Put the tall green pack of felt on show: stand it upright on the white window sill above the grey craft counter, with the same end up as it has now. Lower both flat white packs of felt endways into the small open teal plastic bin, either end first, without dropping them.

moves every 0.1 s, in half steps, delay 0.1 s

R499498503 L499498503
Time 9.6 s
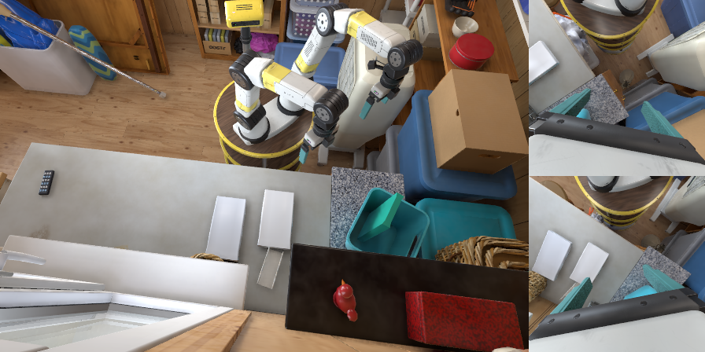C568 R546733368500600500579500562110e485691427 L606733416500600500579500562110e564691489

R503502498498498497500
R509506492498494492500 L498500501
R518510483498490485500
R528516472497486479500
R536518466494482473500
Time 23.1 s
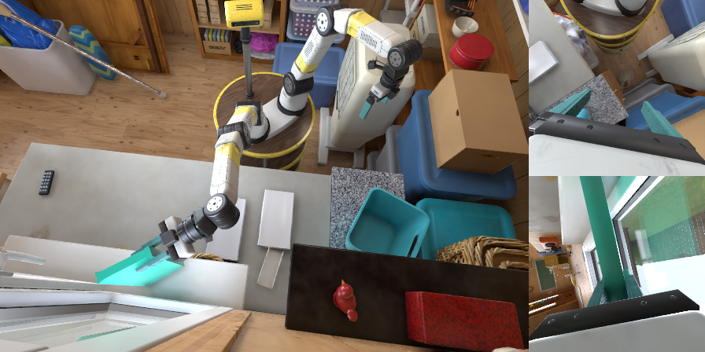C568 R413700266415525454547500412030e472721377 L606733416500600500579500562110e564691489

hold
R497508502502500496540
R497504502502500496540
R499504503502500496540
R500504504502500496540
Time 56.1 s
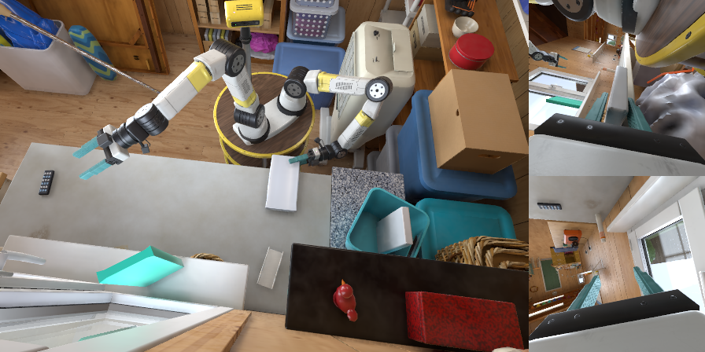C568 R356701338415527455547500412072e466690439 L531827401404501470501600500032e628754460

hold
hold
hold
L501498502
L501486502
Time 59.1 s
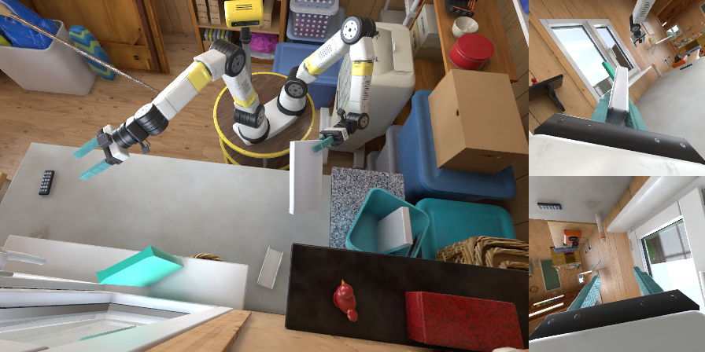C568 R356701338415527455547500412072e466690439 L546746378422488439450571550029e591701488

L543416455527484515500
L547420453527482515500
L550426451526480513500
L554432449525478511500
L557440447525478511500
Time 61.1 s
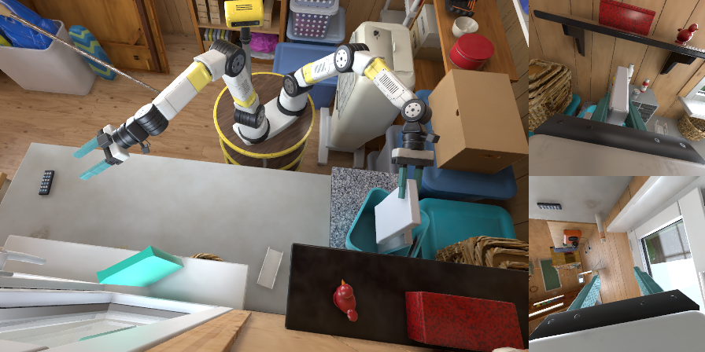C568 R356701338415527455547500412072e467690439 L613714315492540409400500509029e582707455

L510512497500496500500
L504504502
hold
hold
hold
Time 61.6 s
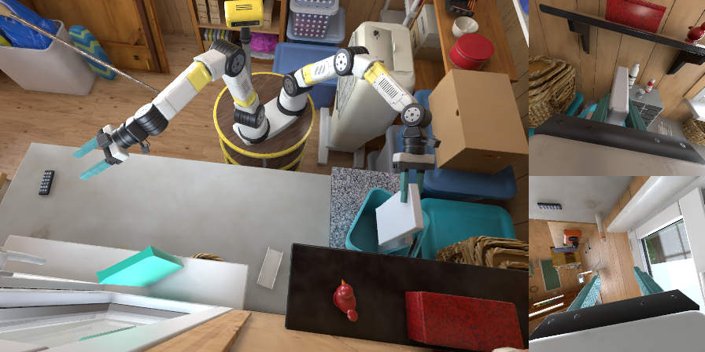C568 R356701338415527455547500412072e466690439 L614716314493540409400500507029e582707454

hold
L500498504500500500500
L501498506
hold
hold
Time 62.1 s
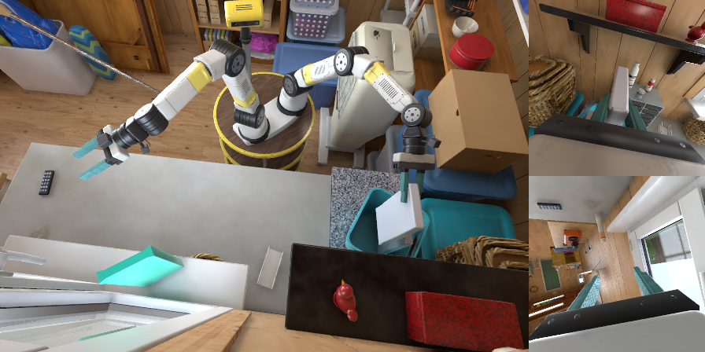C568 R356701338415527455547500412072e466690439 L614716314493540409400500507029e582707454

L500498504
hold
L499506503
L500522500
L502546499
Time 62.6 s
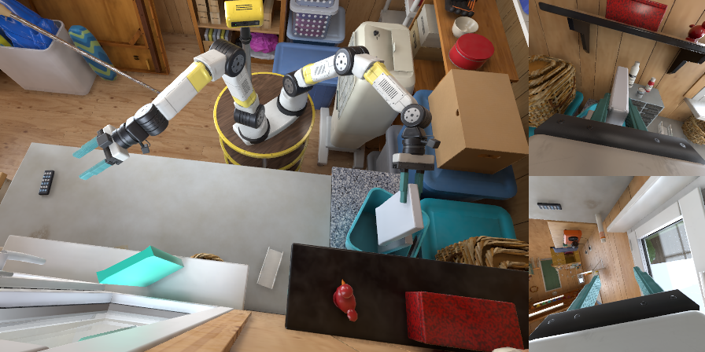C568 R356701338415527455547500412072e466690439 L614717314493540409400500507029e582707455

L501570497
L498588497
L499598498
L499602503
L500604504
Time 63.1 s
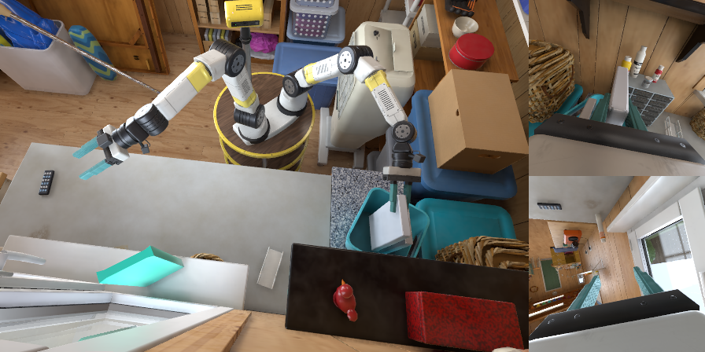C568 R356701338415527455547500412072e466690439 L614740312493540409400500507029e586708457

L500598504
L500586504e552534502
L500570504e548534500
L500550504e534528499
L499532503e521520497
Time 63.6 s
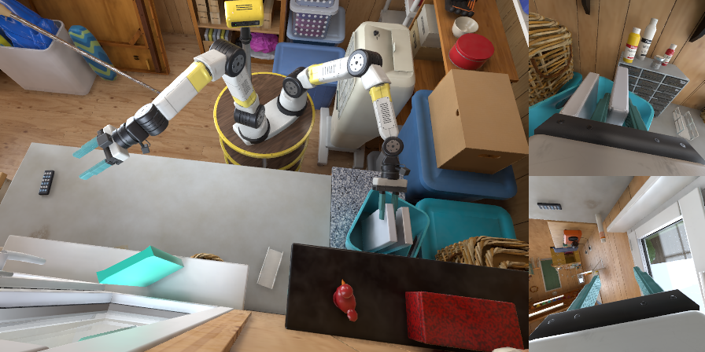C568 R356701338415527455547500412072e466690439 L615763312493540409400500507029e598715458

L499520503e514514497
L499508503e507508496
Le505506497
hold
hold
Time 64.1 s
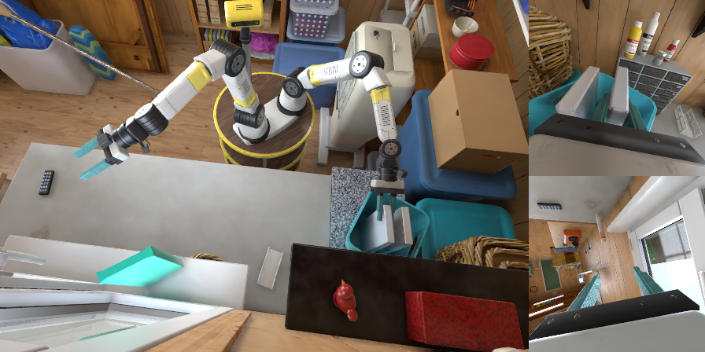C568 R356701338415527455547500412072e466690439 L614767312493540409400500507029e601718458

L500502504
L499500503500500500532
L499498503
hold
L500498504
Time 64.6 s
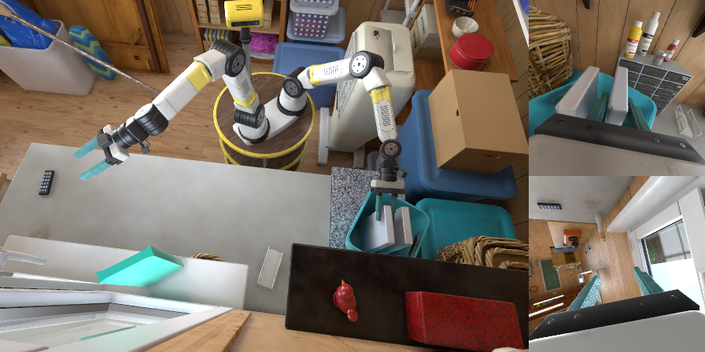C568 R356701338415527455547500412072e466690439 L614767312493540409400500507048e601717458

hold
hold
L500498504
L502494515
L501486530
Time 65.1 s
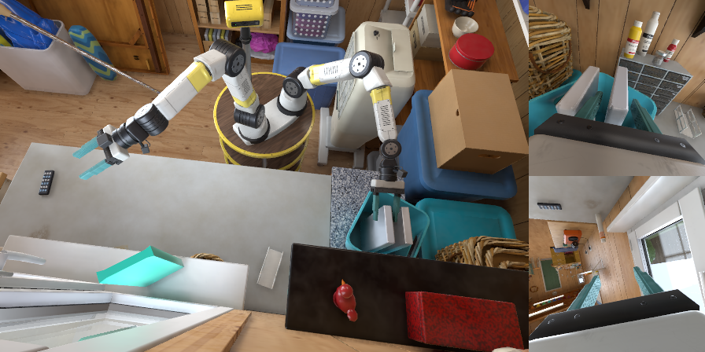C568 R356701338415527455547500412072e466690439 L614767312493540409400500507061e601717458

L503478549
L505470566
L506466579
L505464585
L504464580
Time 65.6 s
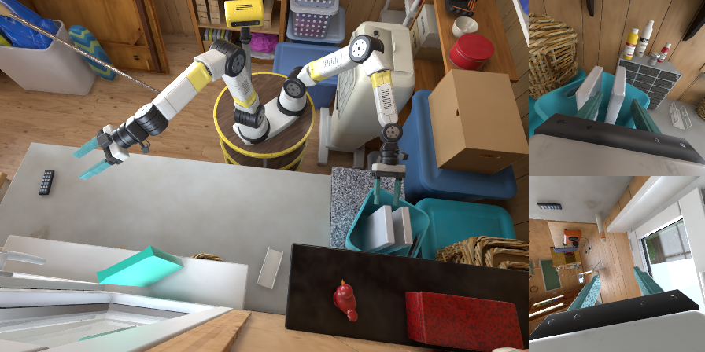C568 R356701338415527455547500412072e466690439 L616760328494540409400500507061e600711472

L506468570
L503476554
L503484537
L502492520
hold
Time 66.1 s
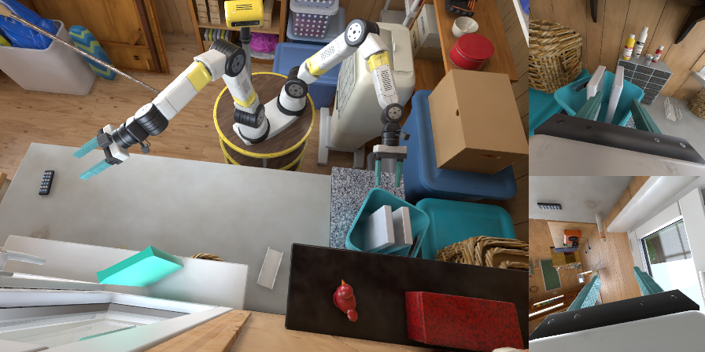C568 R356701338415527455547500412072e466690439 L617753343494540409400500507061e596704487

hold
hold
hold
hold
hold
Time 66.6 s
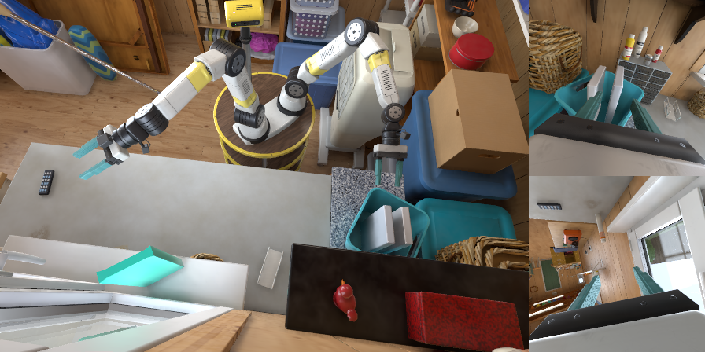C568 R356701338415527455547500412072e466690439 L617753343493540409400500507061e596704487

hold
hold
hold
hold
hold
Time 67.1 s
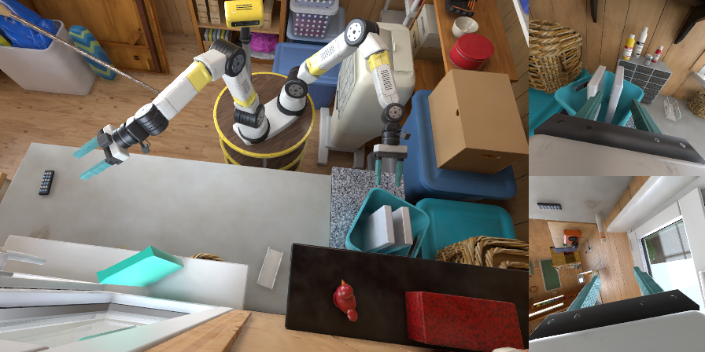C568 R356701338415527455547500412072e466690439 L617753343493540409400500507061e596704487

hold
hold
hold
hold
